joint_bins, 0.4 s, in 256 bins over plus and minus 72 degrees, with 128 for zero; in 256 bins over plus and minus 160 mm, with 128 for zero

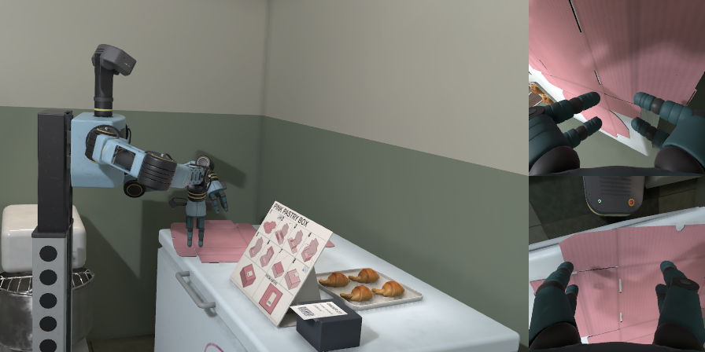R joints 78 58 -95 125 81 -71 -23, 372 -140 57, 0 21 -98, 0 98 21, 112, tips 18 -66 131, 19 66 131, -19 66 131, -19 -66 131. L joints 13 27 -6 105 55 -86 -75, 512 197 52, 33 -50 -80, 13 86 -49, 37, tips 19 26 111, 19 -26 111, -19 -26 111, -19 26 111. Torso joints 738. Base. Camera 217 -2079 612, 19 97 -17, 98 -18 6

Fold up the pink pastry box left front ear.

131 100 128 100 129 117 129 255 128 127 128 128 128 128 128 128 128 128 128 128 104 132 141 155 137 114 149 85 128 128 128 128 128 128 128 128 128 128 128 128 128 128 128 128
